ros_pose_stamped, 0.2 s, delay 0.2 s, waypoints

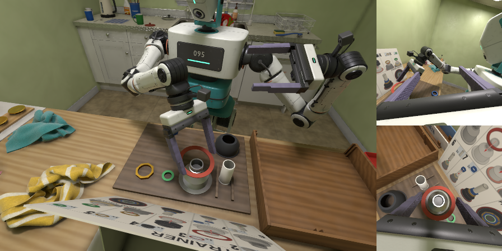R 530 150 940, 21 40 -89, 89 -46 0, 110. L 315 230 1157, 32 -94 -7, -84 -32 43, 128. Base. Camera 847 240 1357, -70 -28 -66, -39 92 3
right_pose: {position: {x: 0.5299, y: 0.1498, z: 0.9399}, orientation: {x: -0.830, y: -0.508, z: -0.199, w: 0.119}}
right_gripper: {position: 0.1104}
left_pose: {position: {x: 0.3152, y: 0.2295, z: 1.1568}, orientation: {x: 0.674, y: -0.283, z: 0.454, w: 0.509}}
left_gripper: {position: 0.1280}
base: {forward: 0.0000, left: 0.0000, turn_left: 0.000}

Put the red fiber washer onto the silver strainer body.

right_pose: {position: {x: 0.5341, y: 0.1575, z: 0.8964}, orientation: {x: -0.835, y: -0.511, z: -0.174, w: 0.107}}
right_gripper: {position: 0.1006}
left_pose: {position: {x: 0.3149, y: 0.2294, z: 1.1572}, orientation: {x: 0.674, y: -0.283, z: 0.454, w: 0.509}}
base: {forward: -0.0002, left: 0.0000, turn_left: 0.000}
